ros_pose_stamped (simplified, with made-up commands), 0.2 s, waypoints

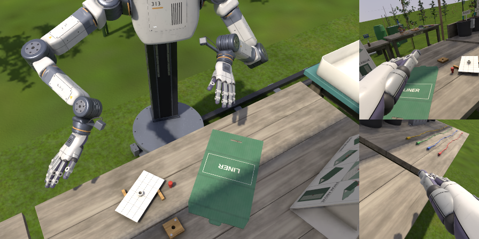R 650 -416 52, 36 10 -93, 50 -86 10, 29, tips 56 104 74, 27 144 97, 4 153 102, -17 145 97, -40 122 85. L 501 73 149, 30 -49 -82, -93 2 -36, 29, tips 58 -104 74, 26 -141 100, 4 -153 102, -18 -145 97, -39 -120 89. Base. Camera 1267 -221 923, -66 15 -74, 23 97 -1
right_pose: {position: {x: 0.6504, y: -0.4160, z: 0.0521}, orientation: {x: 0.946, y: 0.263, z: 0.188, w: 0.002}}
right_gripper: {position: 0.0294}
right_thumb: {thumb_x: 0.0559, thumb_y: 0.1039, thumb_z: 0.0743}
right_index: {index_x: 0.0268, index_y: 0.1437, index_z: 0.0971}
right_middle: {middle_x: 0.0041, middle_y: 0.1529, middle_z: 0.1017}
right_ring: {ring_x: -0.0174, ring_y: 0.1446, ring_z: 0.0974}
right_little: {little_x: -0.0401, little_y: 0.1225, little_z: 0.0847}
left_pose: {position: {x: 0.5011, y: 0.0727, z: 0.1490}, orientation: {x: 0.633, y: -0.712, z: 0.299, w: 0.052}}
left_gripper: {position: 0.0286}
left_thumb: {thumb_x: 0.0575, thumb_y: -0.1035, thumb_z: 0.0739}
left_index: {index_x: 0.0263, index_y: -0.1407, index_z: 0.1005}
left_middle: {middle_x: 0.0045, middle_y: -0.1534, middle_z: 0.1018}
left_ring: {ring_x: -0.0175, ring_y: -0.1450, ring_z: 0.0973}
left_little: {little_x: -0.0392, little_y: -0.1202, little_z: 0.0887}
base: {forward: 0.0000, left: 0.0000, turn_left: 0.000}

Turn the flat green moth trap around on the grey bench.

right_pose: {position: {x: 0.6547, y: -0.3725, z: 0.0477}, orientation: {x: 0.922, y: 0.344, z: 0.175, w: 0.004}}
right_thumb: {thumb_x: 0.0557, thumb_y: 0.1039, thumb_z: 0.0743}
right_index: {index_x: 0.0269, index_y: 0.1437, index_z: 0.0972}
right_middle: {middle_x: 0.0041, middle_y: 0.1531, middle_z: 0.1014}
right_ring: {ring_x: -0.0172, ring_y: 0.1439, ring_z: 0.0981}
right_little: {little_x: -0.0402, little_y: 0.1225, little_z: 0.0847}
left_pose: {position: {x: 0.4986, y: 0.0746, z: 0.1160}, orientation: {x: 0.602, y: -0.762, z: 0.237, w: 0.034}}
left_thumb: {thumb_x: 0.0554, thumb_y: -0.1035, thumb_z: 0.0749}
left_index: {index_x: 0.0264, index_y: -0.1428, index_z: 0.0977}
left_middle: {middle_x: 0.0044, middle_y: -0.1532, middle_z: 0.1019}
left_ring: {ring_x: -0.0175, ring_y: -0.1452, ring_z: 0.0971}
left_little: {little_x: -0.0398, little_y: -0.1225, little_z: 0.0855}
base: {forward: -0.0001, left: 0.0002, turn_left: 0.000}
